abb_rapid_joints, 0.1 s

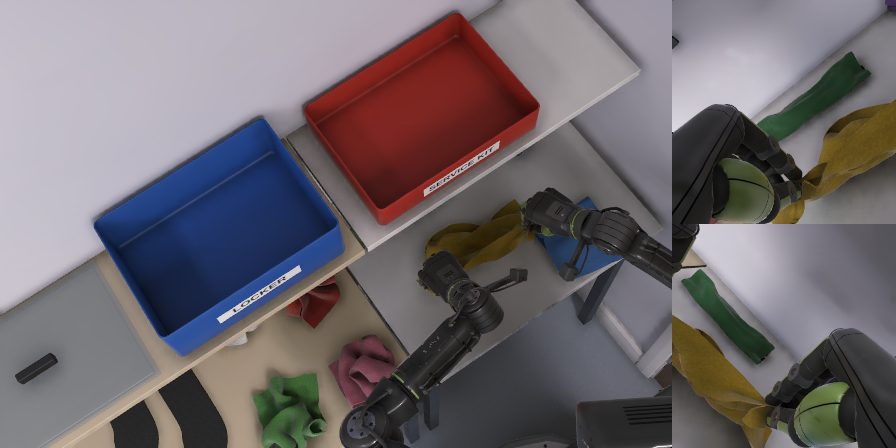R joints 15 39 -14 117 35 -64 12, 508 -237 165, 25 7 -97, 92 30 26, 0, tips 14 38 125, 21 51 126, 4 52 127, -13 47 121, -27 49 109. L joints 61 11 -84 92 16 -81 80, 530 -46 123, 17 -1 -99, -99 3 -17, 0, tips 15 -40 125, 21 -53 126, 4 -50 124, -13 -47 122, -28 -49 109. Torso joints 472. Base. Camera 50 321 1932, 36 -13 -92, -55 -83 -10
T_ROB_R: MoveAbsJ [14.9,39.1,-13.9,116.6,35.1,-64.2,11.8], vmax, fine, tool0;
T_ROB_R: g_MoveTo 0.0;
T_ROB_R: Set_thumb [14.4,38.4,125.4];
T_ROB_R: Set_index [21.4,51.0,125.9];
T_ROB_R: Set_middle [4.3,52.3,126.6];
T_ROB_R: Set_ring [-12.7,47.3,121.2];
T_ROB_R: Set_little [-27.4,49.0,109.2];
T_ROB_L: MoveAbsJ [61.5,10.9,-83.6,91.7,16.2,-81.0,80.2], vmax, fine, tool0;
T_ROB_L: g_MoveTo 0.0;
T_ROB_L: Set_thumb [15.0,-40.3,124.6];
T_ROB_L: Set_index [21.5,-53.1,126.2];
T_ROB_L: Set_middle [3.5,-50.1,124.2];
T_ROB_L: Set_ring [-12.7,-46.8,121.8];
T_ROB_L: Set_little [-27.6,-48.9,109.3];
Set_torso [472.4];
Set_base [0.0,0.0,0.0];

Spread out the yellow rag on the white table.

T_ROB_R: MoveAbsJ [11.8,37.8,-11.6,121.2,29.2,-63.5,16.2], vmax, fine, tool0;
T_ROB_R: Set_thumb [18.6,71.0,110.6];
T_ROB_R: Set_index [19.1,32.9,117.8];
T_ROB_R: Set_middle [4.7,42.3,121.2];
T_ROB_R: Set_ring [-12.7,48.1,121.2];
T_ROB_R: Set_little [-27.4,49.4,109.3];
T_ROB_L: MoveAbsJ [62.2,13.8,-83.9,98.8,12.2,-83.8,81.3], vmax, fine, tool0;
T_ROB_L: Set_thumb [18.9,-70.0,110.2];
T_ROB_L: Set_index [19.4,-34.6,117.9];
T_ROB_L: Set_middle [4.8,-45.4,122.1];
T_ROB_L: Set_ring [-12.7,-47.3,121.5];
T_ROB_L: Set_little [-27.0,-49.1,109.2];
Set_base [0.1,0.0,0.0];
